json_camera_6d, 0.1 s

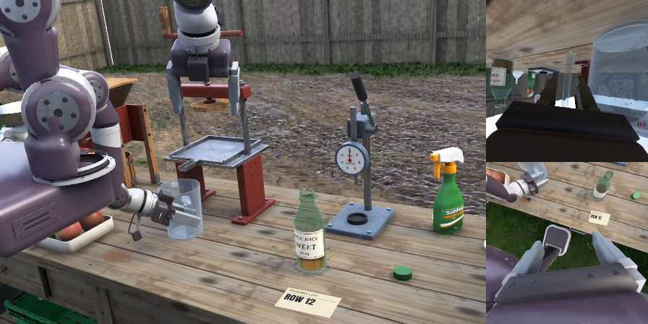R -68 -103 967, 3 77 64, 99 4 -10, 94. L -136 151 1434, 83 31 46, -34 -36 87, 33. Camera 678, -11 -94 -32
{"right": {"position": [-0.068, -0.103, 0.967], "rotation": [0.097, -0.640, 0.762, 0.995, 0.036, -0.096], "gripper": 0.094}, "left": {"position": [-0.136, 0.151, 1.434], "rotation": [-0.434, 0.880, 0.195, -0.341, -0.360, 0.868], "gripper": 0.033}}

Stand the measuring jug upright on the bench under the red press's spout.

{"right": {"position": [-0.067, -0.103, 0.967], "rotation": [0.097, -0.641, 0.762, 0.995, 0.035, -0.097], "gripper": 0.094}, "left": {"position": [-0.140, 0.150, 1.432], "rotation": [-0.433, 0.880, 0.194, -0.341, -0.360, 0.869], "gripper": 0.033}}
